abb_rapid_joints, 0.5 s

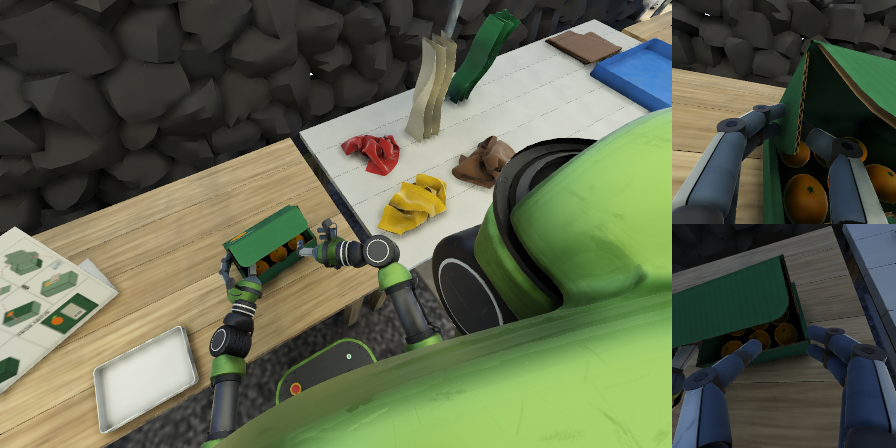R joints 8 -31 129 63 -67 54, 431 -141 966, 77 15 -62, 6 -98 -17, 50, tips 0 -34 145, 12 33 147, -12 33 147. L joints -18 -22 97 122 -27 -28, 505 78 925, 100 -3 -8, -2 -100 10, 0, tips 0 9 141, 12 -5 147, -12 -10 145. Torso joints 680. Base. Head -29 60. Camera 88 -31 1669, 44 -24 -87, -48 -88 0
T_ROB_R: MoveAbsJ [7.6,-30.7,128.8,62.7,-66.9,53.8], vmax, fine, tool0;
T_ROB_R: g_MoveTo 49.6;
T_ROB_R: Set_thumb [0.0,-33.6,145.2];
T_ROB_R: Set_index [11.5,33.0,146.6];
T_ROB_R: Set_middle [-11.5,33.3,146.8];
T_ROB_L: MoveAbsJ [-18.2,-22.1,97.0,121.8,-27.4,-27.7], vmax, fine, tool0;
T_ROB_L: g_MoveTo 0.0;
T_ROB_L: Set_thumb [0.0,8.5,141.3];
T_ROB_L: Set_index [11.5,-5.5,146.7];
T_ROB_L: Set_middle [-11.5,-10.3,144.9];
Set_torso [680.3];
Set_base [0.0,0.0,0.0];
Set_head [-28.6,60.3];

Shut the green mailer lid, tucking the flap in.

T_ROB_R: MoveAbsJ [-1.3,-19.9,136.2,52.4,-65.2,109.3], vmax, fine, tool0;
T_ROB_R: g_MoveTo 49.8;
T_ROB_R: Set_thumb [0.0,-33.4,145.4];
T_ROB_R: Set_index [11.5,32.9,146.7];
T_ROB_R: Set_middle [-11.5,33.3,146.0];
T_ROB_L: MoveAbsJ [-18.1,-22.0,96.8,121.2,-27.5,-27.0], vmax, fine, tool0;
T_ROB_L: g_MoveTo 0.5;
T_ROB_L: Set_thumb [0.0,-3.6,135.0];
T_ROB_L: Set_index [11.5,15.7,136.0];
T_ROB_L: Set_middle [-11.5,-9.8,144.8];
Set_base [0.0,-0.1,0.0];
